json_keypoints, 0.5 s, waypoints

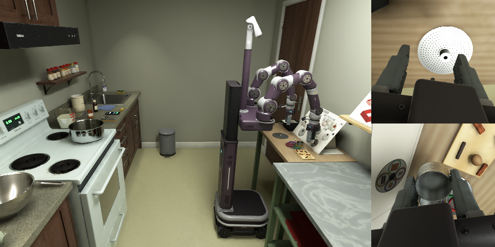R 430 -145 97, 1 -1 -100, -82 -58 0, 47. L 373 156 118, 0 -1 -100, -20 -98 1, 64. Base. Camera -459 -1726 808, -2 94 -35, 100 2 0
{"right": {"points": [428.4, -143.9, 216.8, 456.9, -125.6, 96.9, 402.1, -164.5, 96.7]}, "left": {"points": [372.6, 157.3, 237.8, 364.1, 114.8, 118.3, 381.1, 196.8, 117.3]}, "base": [0.0, 0.0, 0.000]}

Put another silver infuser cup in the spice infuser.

{"right": {"points": [370.5, -28.7, 204.1, 396.0, -11.2, 84.2, 346.1, -46.6, 84.0]}, "left": {"points": [380.8, 309.4, 241.1, 363.8, 270.3, 121.4, 397.0, 347.2, 120.9]}, "base": [-0.2, 0.0, 0.000]}
